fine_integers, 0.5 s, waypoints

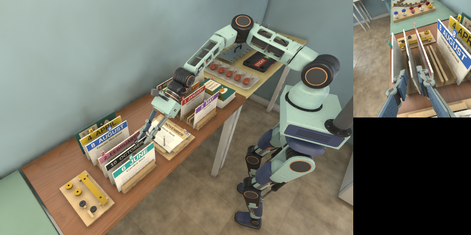R 604 393 126, 29 73 -62, 93 -37 0, 24. Base. Camera 317 851 744, 24 -68 -69, -94 -35 2
60408,39285,12605,-20307,-13761,-9874,2399,0,0,0

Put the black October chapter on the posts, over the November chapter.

60404,39246,12666,-20318,-13751,-9888,1,-10,-1,-1
